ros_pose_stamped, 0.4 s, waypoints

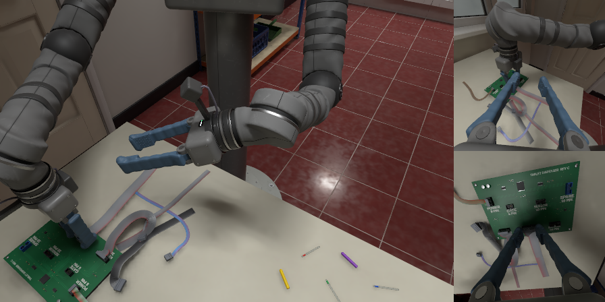R 651 -193 36, -5 4 -100, -40 -92 -2, 28. L 571 -70 210, 10 -93 -35, -99 -7 -9, 44. Camera 913 159 593, -69 -13 -71, -17 98 -1
right_pose: {position: {x: 0.6514, y: -0.1935, z: 0.0357}, orientation: {x: -0.979, y: 0.203, z: 0.028, w: 0.016}}
right_gripper: {position: 0.0282}
left_pose: {position: {x: 0.5708, y: -0.0697, z: 0.2098}, orientation: {x: 0.583, y: -0.577, z: 0.442, w: 0.363}}
left_gripper: {position: 0.0440}

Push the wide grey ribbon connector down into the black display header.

right_pose: {position: {x: 0.6479, y: -0.1952, z: 0.0189}, orientation: {x: -0.978, y: 0.204, z: 0.028, w: 0.016}}
right_gripper: {position: 0.0011}
left_pose: {position: {x: 0.5709, y: -0.0698, z: 0.2097}, orientation: {x: 0.583, y: -0.578, z: 0.440, w: 0.363}}
